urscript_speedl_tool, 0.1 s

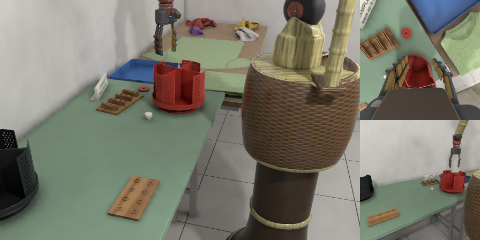R -57 487 1642, 0 100 -1, 75 0 66, 72. Base. Camera 699, 0 46 89, 100 -1 0

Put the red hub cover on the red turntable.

speedl(in_tool([0.182, -0.145, 0.027, 0.03, 0.01, 0.11]), a=5)
rq_move(115)
set_base([0.000, 0.000, 0.00])
